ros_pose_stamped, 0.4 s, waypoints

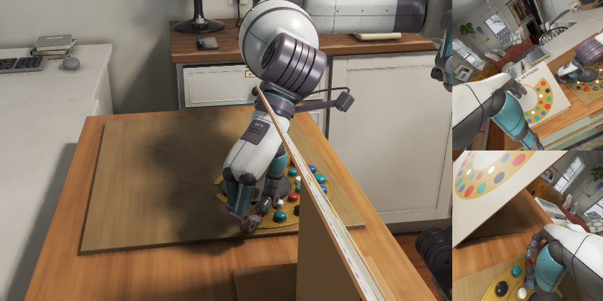R 727 297 16, 0 1 -100, 77 64 1, 3, tips 19 40 133, 30 71 136, 9 55 79. L 506 526 322, 0 0 -100, -100 0 0, 119, tips 21 14 152, 30 -130 154, 6 -130 154. Base. Camera 859 1009 479, -11 -90 -43, -99 13 -2
right_pose: {position: {x: 0.7273, y: 0.2969, z: 0.0156}, orientation: {x: -0.424, y: -0.905, z: -0.004, w: 0.001}}
right_gripper: {position: 0.0033}
right_thumb: {thumb_x: 0.0190, thumb_y: 0.0396, thumb_z: 0.1325}
right_index: {index_x: 0.0304, index_y: 0.0712, index_z: 0.1356}
right_middle: {middle_x: 0.0089, middle_y: 0.0553, middle_z: 0.0789}
left_pose: {position: {x: 0.5061, y: 0.5264, z: 0.3219}, orientation: {x: -0.707, y: 0.707, z: 0.000, w: 0.001}}
left_gripper: {position: 0.1190}
left_thumb: {thumb_x: 0.0214, thumb_y: 0.0135, thumb_z: 0.1519}
left_index: {index_x: 0.0299, index_y: -0.1296, index_z: 0.1536}
left_middle: {middle_x: 0.0058, middle_y: -0.1301, middle_z: 0.1545}
base: {forward: 0.0000, left: 0.0000, turn_left: 0.000}

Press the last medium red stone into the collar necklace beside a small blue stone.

right_pose: {position: {x: 0.7293, y: 0.2954, z: 0.0141}, orientation: {x: -0.425, y: -0.905, z: -0.001, w: 0.000}}
right_gripper: {position: 0.0005}
right_thumb: {thumb_x: 0.0260, thumb_y: 0.0549, thumb_z: 0.1268}
right_index: {index_x: 0.0306, index_y: 0.0554, index_z: 0.1269}
right_middle: {middle_x: 0.0089, middle_y: 0.0554, middle_z: 0.0793}
left_pose: {position: {x: 0.5077, y: 0.5272, z: 0.3214}, orientation: {x: -0.707, y: 0.707, z: 0.000, w: 0.000}}
base: {forward: 0.0001, left: 0.0000, turn_left: 0.000}
